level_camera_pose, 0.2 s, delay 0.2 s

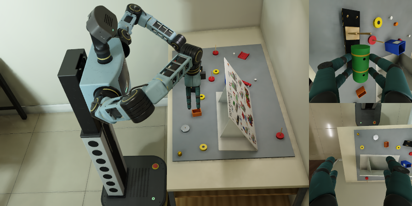R 39 1011 986, 0 100 0, 6 0 100, 112, tips 19 -66 131, 19 66 131, -19 66 131, -19 -66 131. L 75 1318 1485, 37 93 -8, 90 -38 -21, 35, tips 19 25 130, 19 -26 131, -19 -26 131, -19 26 130. Base. Camera 2213, -9 72 68, 99 13 0
R510753496500600500506500600112t500500500i500500500m500500500r500500500 L519829621537593492590462479035t500500500i500500500m500500500r500500500 B500500500

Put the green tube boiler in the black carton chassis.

L519832621537593492590462479020t500492498i500515496m500515496r500485496
